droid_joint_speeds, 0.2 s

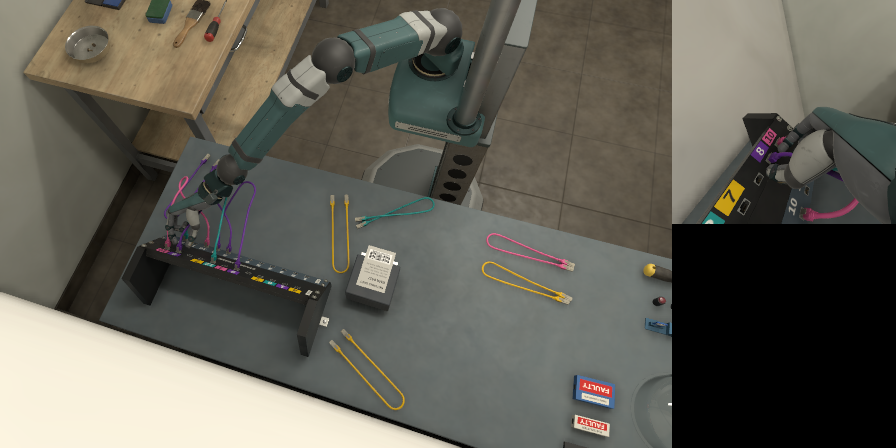R joints -51 65 60 -6 69, 558 678 985, -6 82 -57, 100 5 -4, 12, tips 15 27 124, 15 64 124, 6 43 74. Torso joints 674. Base. Camera -3 933 2090, 16 -35 -93, -95 -30 -5

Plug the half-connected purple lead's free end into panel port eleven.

[-0.01, -0.13, 0.11, 0.03, 0.00, 0.83, 0.000, 0.000, 0.000, 0.000, 0.006, 0.004, 0.000, 0.000, 0.006, 0.000, 0.000, 0.000, 0.00]
